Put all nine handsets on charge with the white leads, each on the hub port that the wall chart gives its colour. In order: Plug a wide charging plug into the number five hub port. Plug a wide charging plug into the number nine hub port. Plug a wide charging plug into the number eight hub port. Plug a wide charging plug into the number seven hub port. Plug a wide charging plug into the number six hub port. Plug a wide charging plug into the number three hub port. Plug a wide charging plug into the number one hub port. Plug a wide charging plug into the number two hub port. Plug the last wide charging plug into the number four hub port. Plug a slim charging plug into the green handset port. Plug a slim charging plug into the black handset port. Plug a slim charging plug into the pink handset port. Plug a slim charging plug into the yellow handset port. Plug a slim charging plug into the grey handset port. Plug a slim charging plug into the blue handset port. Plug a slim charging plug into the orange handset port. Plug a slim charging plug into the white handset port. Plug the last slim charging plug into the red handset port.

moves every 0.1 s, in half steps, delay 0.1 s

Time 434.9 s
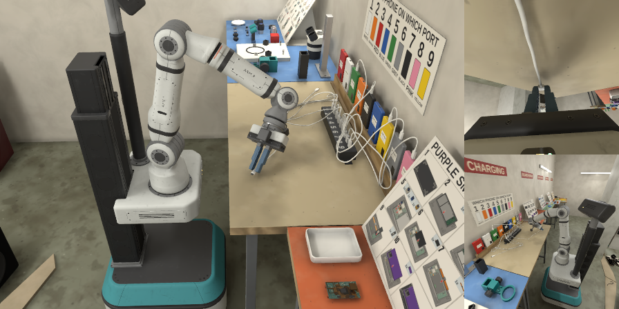C536 R515687487461571441583500445011e456605538

hold
R508478506
R518454514502502496500
R533428524504506491500
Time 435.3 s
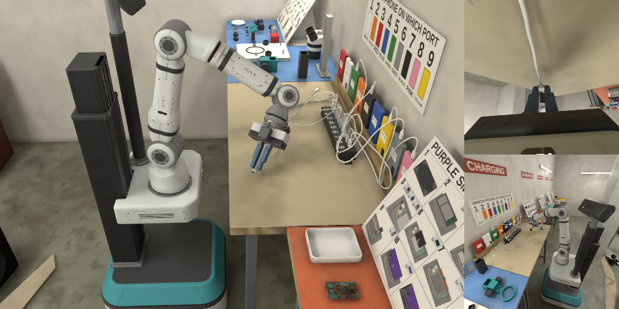C536 R516684488461571441583500445011e456605538

R546412529507508484500
R558406532514514473500
R564410533519520462500
R569420533524524456500
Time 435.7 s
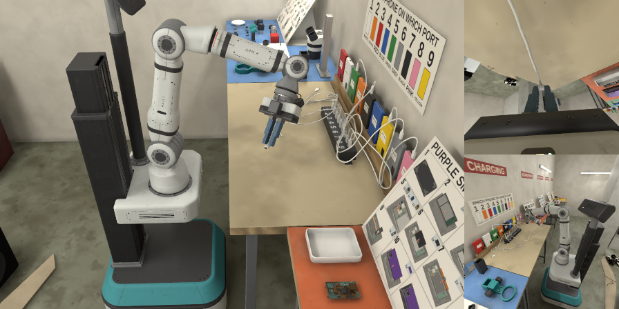C536 R526665495468581450578492438011e455604539

R569432533525524454500
R574442531525524454500
R578450532526526452500
R582458532526526452500
